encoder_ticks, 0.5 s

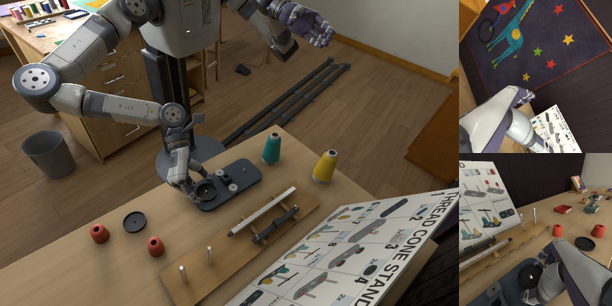R joints 29 73 -54 119 10 -70 146, 537 -404 28, 62 19 -76, 31 -95 1, 40, tips 15 1 124, 15 67 126, 7 45 63, -10 43 56, -22 42 50. L joints 46 20 -40 134 2 -85 140, 544 23 348, 62 -78 -2, -76 -61 22, 96, tips 15 12 123, 21 -106 124, 4 -106 125, -13 -107 122, -28 -104 102. Torso joints 662. Base. Camera 837 -660 601, -44 53 -73, 76 65 2
2378,2878,1429,3400,2162,1246,3707,40,15,1,124,15,67,126,7,45,63,-10,43,56,-22,42,50,2573,2274,1591,3574,2070,1078,3638,96,15,12,123,21,-106,124,4,-106,125,-13,-107,122,-28,-104,102,662,0,0,2048

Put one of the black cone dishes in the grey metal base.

2377,2886,1431,3409,2165,1244,3708,68,15,-13,123,15,98,125,6,44,69,-10,41,60,-22,40,55,2573,2274,1591,3574,2070,1078,3638,96,15,12,123,21,-106,124,4,-106,125,-13,-107,122,-28,-104,102,662,0,0,2048
